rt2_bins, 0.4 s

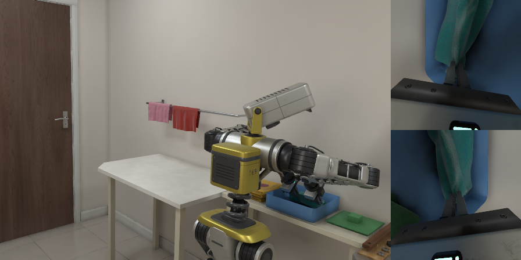R 498 -86 52, 65 -1 -76, 76 0 65, 6. L 500 44 55, 66 0 -75, -75 0 -66, 6. Base. Camera -1097 -830 649, 69 71 -16, 72 -69 4

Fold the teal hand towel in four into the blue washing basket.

0 141 128 128 128 109 128 244 141 128 128 128 109 128 245 128 128 128
